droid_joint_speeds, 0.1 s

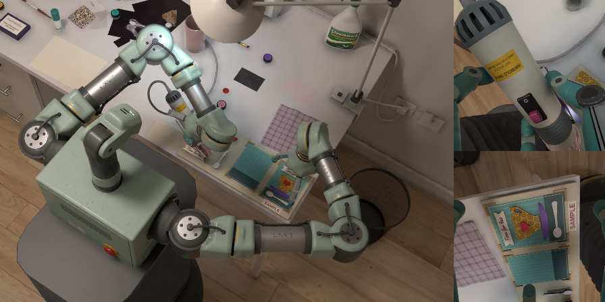R joints 96 64 -94 115 -122 109 57, 429 -337 106, 0 0 -100, -76 66 0, 142, tips 0 -82 147, 71 41 147, -71 41 147. L joints 108 -11 -108 107 -134 138 44, 390 18 145, 31 62 -72, 94 -32 13, 67, tips 0 29 152, 40 -26 147, -41 -26 147. Torso joints 254. Base. Camera -383 -464 1678, 43 19 -88, 53 -85 8

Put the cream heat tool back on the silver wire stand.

[0.00, 0.00, 0.00, 0.00, 0.00, 0.00, 0.01, 0.00, 0.000, 0.000, 0.000, 0.000, 0.000, 0.000, 0.000, 0.000, 0.000, 0.06, 0.71, 0.24, 0.17, 0.18, -0.02, 0.51, 0.63, 0.000, 0.000, 0.000, 0.000, 0.000, 0.000, 0.000, 0.000, 0.000, 0.002, 0.000, 0.000, 0.00]
